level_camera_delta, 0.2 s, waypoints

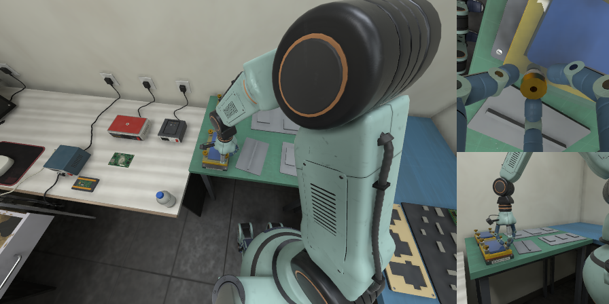R -11 615 326, 0 100 0, 24 0 97, 30, tips 0 -23 147, 20 12 146, -20 12 146. Base. Camera 1503, 0 87 49, 100 0 0

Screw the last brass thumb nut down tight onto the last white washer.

R500461500500500500539t500480500i517510500m483509500 B500500500
